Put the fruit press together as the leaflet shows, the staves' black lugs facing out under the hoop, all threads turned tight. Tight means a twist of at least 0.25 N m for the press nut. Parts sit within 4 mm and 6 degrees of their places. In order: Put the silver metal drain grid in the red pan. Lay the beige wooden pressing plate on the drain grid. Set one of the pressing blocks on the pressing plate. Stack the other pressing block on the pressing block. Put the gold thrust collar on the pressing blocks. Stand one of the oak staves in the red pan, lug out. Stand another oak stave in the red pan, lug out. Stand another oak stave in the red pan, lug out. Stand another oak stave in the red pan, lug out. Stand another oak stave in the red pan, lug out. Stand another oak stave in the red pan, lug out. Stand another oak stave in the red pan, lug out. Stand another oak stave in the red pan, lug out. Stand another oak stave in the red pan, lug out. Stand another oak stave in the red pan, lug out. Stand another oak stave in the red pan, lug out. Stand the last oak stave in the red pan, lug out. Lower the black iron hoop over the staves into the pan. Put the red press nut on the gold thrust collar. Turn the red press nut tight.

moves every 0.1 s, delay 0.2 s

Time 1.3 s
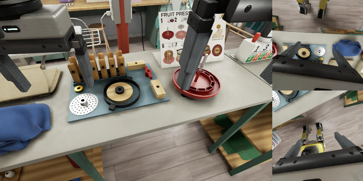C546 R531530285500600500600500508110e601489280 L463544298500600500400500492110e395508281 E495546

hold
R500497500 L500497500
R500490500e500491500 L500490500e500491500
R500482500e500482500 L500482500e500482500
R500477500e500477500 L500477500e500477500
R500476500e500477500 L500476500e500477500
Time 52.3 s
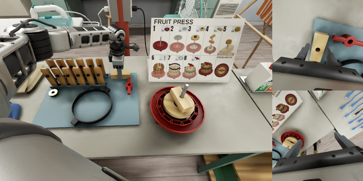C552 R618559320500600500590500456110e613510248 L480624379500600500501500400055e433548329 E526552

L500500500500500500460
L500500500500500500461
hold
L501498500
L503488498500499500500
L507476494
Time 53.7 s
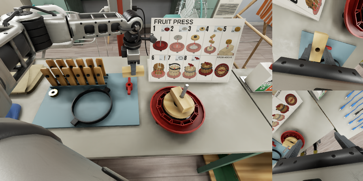C552 R618559320500600500590500456110e613510248 L501603362500600500510500401040e437540332 E526552

L536474470499496500500
L536473470500496500500
L536473470500496499500
L536473471500495499500
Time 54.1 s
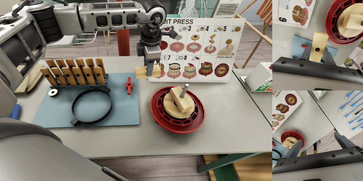C552 R618559320500600500590500456110e613510248 L516591349500600500517500401040e448535334 E526552

L536474471500495500500
L536474470500496500500
L536476470500496500500
L534481472500496500500
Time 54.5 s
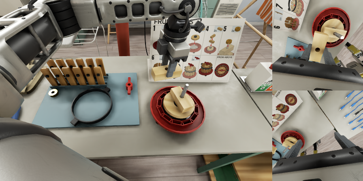C552 R618559320500600500590500456110e613510248 L532580336500600500524500403040e462531333 E526552

L524497480500497500500
L513511489
L505513496
hold
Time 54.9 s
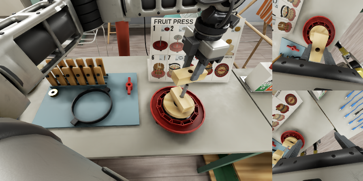C552 R618559320500600500590500456110e612510248 L544575326500600500528500404040e473529331 E526552

L500501500500499499500
hold
L500500500500500500500
hold
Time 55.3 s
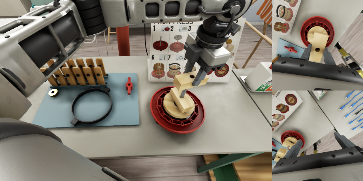C552 R618559320500600500590500456110e613510248 L545578325500600500529500404040e473530331 E526552

hold
hold
L498504501
L497509501
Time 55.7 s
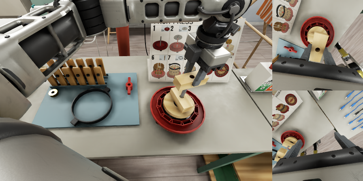C552 R618559320500600500590500456110e613510248 L545578325500600500529500404040e473530331 E526552

L497512500
L499513500
L500518500
L500524500
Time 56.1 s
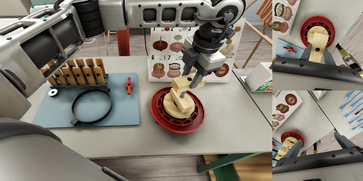C552 R618559320500600500590500456110e613510248 L544583325500600500529500404040e472532331 E526552

L500526500
L500525500
L500520500
L500513500
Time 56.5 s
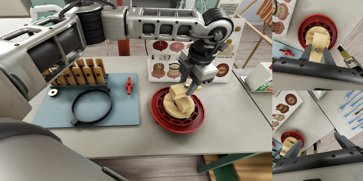C552 R618559320500600500590500456110e613510248 L544593325500600500529500404040e472538330 E526552

L500506500
hold
hold
hold
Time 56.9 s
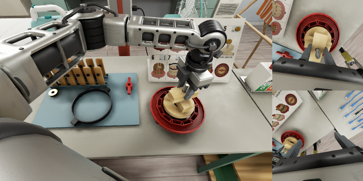C552 R618559320500600500590500456110e613510248 L544597325500600500529500404040e472540330 E526552

L500500500500500500512
hold
hold
hold
L499492500
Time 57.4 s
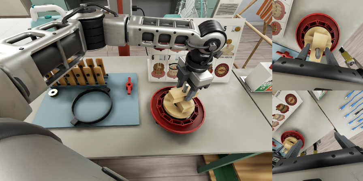C552 R618559320500600500590500456110e613510248 L544597325500600500529500404052e472540330 E526552

L498478500
L487471502500496500500
L467473506500491500500
L449485509500487500500
L439501510500484500500
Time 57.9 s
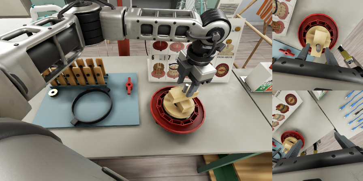C552 R618559320500600500590500456110e612510248 L540588326500600500533500406052e465535332 E526552

L436514510499483500504
L435518510499483501500
L434518510499483501500
L435518510500483501500
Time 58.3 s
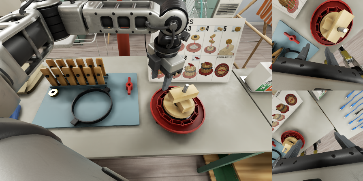C552 R618559320500600500590500456110e613510248 L514589330501600500554500416056e438537332 E526552

L435517510500483500500
L435517511500483500500
L435517511500483501500
L435518510500483501500
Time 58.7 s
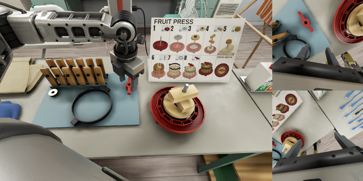C552 R618559320500600500590500456110e613510248 L486597335501600500573500432056e411537322 E526552

L435517510500483500500
L435517511500483500500
L435517511500483501500
L436517510500483501500
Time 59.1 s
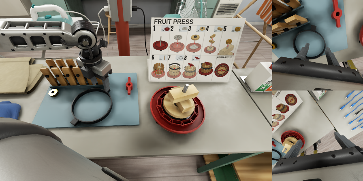C552 R618559320500600500590500456110e613510248 L458604339501600500588500453056e393534306 E526552

L436517510500483500500
L435517511500483500500
L436516510500483500500
L438516510500484500500
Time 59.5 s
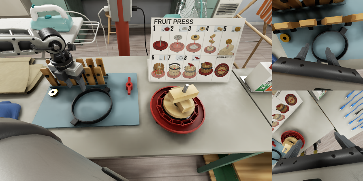C552 R618559320500600500590500456110e613510248 L430612344500600500597500477056e385529294 E526552

L446514509500486500500
L460511507500490501500
L476506504500494501500
L490502502
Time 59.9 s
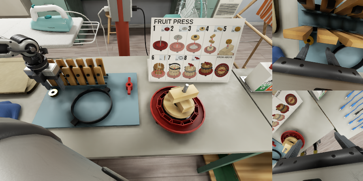C552 R619559320500600500590500456110e613510248 L406618348501600500600499499056e383527290 E526552

L497501500500499500500
hold
hold
hold
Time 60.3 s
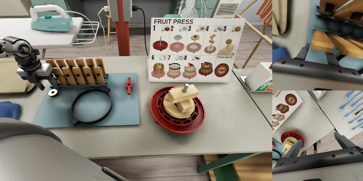C552 R618559320500600500590500456110e613510248 L401619349500600500600500503056e383527290 E526552

hold
hold
L500499500
hold
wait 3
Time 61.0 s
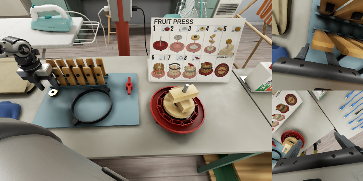C552 R618559320500600500590500456110e613510248 L401619349500600500600500503056e383527290 E526552

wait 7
L500500500501500500500
hold
hold
hold
hold
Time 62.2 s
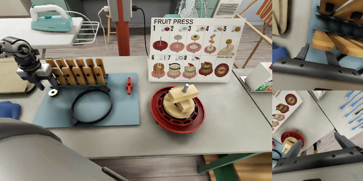C552 R618559320500600500590500456110e613510248 L401619349500600500600500503056e383526290 E526552

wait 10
L499500500499500501500
hold
L500501500
hold
hold
hold
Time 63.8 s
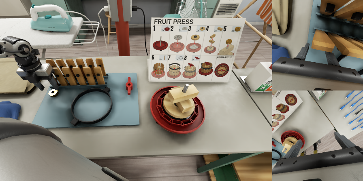C552 R618559320500600500590500456110e613510248 L401619349499600500600501503056e383527290 E526552

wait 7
L500499500
L500499500501500499500
hold
L500500500
hold
